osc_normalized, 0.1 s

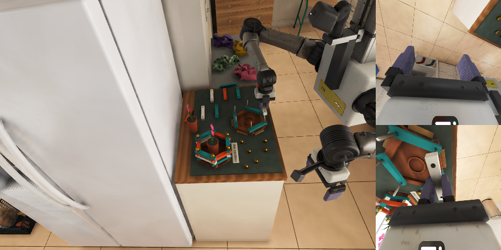R 374 -102 136, 0 0 -100, -98 20 0, 17. L 429 475 347, 0 0 -100, 0 -100 0, 94. Base. Camera 778 807 1036, 1 -70 -71, -98 15 -15

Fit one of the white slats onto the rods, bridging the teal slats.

[0.001, 0.000, -0.033, 0.000, 0.000, 0.000, 0.77, 0.000, 0.000, 0.000, 0.000, 0.000, 0.000, -1.00, 0.000, 0.000, 0.000]
